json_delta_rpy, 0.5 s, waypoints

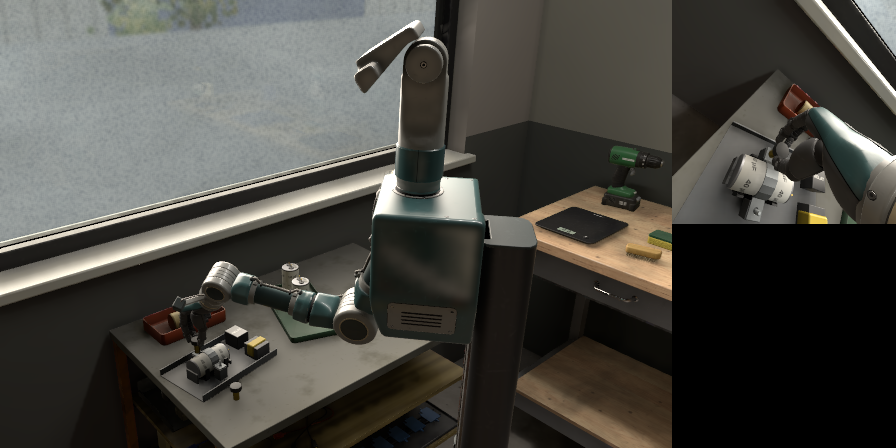R 578 -328 900, 0 -1 -100, 80 -59 1, 20, tips 15 29 124, 24 63 125, 6 65 125, -10 43 56, -22 42 51. Base. Camera 31 973 1800, 14 -91 -39, -99 -16 1

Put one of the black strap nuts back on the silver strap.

{"arm": {"position": {"x": -0.9, "y": -2.5, "z": -0.5}, "rotation": {"roll": 0.2, "pitch": -0.2, "yaw": -64.3}, "grip": 0.05, "thumb": {"thumb_x": 1.0, "thumb_y": 13.7, "thumb_z": -3.9}, "index": {"index_x": -1.1, "index_y": -6.6, "index_z": -2.0}, "middle": {"middle_x": -0.1, "middle_y": -6.5, "middle_z": -2.4}, "ring": {"ring_x": -0.4, "ring_y": -0.5, "ring_z": -0.3}, "little": {"little_x": 0.4, "little_y": 0.0, "little_z": -0.1}}}
